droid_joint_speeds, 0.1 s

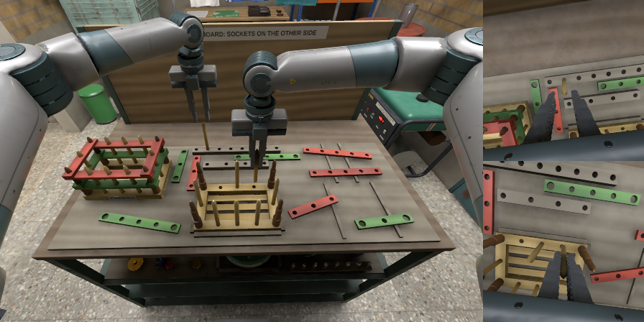R joints 101 23 -99 108 -83 83 -96, 561 -62 150, 0 0 -100, -1 -100 0, 11. L joints 97 20 -93 69 96 -91 49, 744 114 181, 0 0 -100, 1 -100 0, 30. Torso joints 708. Base. Camera 151 -15 594, 68 -1 -73, -2 -100 -1

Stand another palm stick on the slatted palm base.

[-0.02, 0.00, -0.01, 0.02, -0.03, -0.01, 0.03, 1.00, 0.00, 0.01, 0.00, 0.01, 0.00, 0.00, 0.00, 0.77, 0.000, 0.000, 0.000, 0.00]
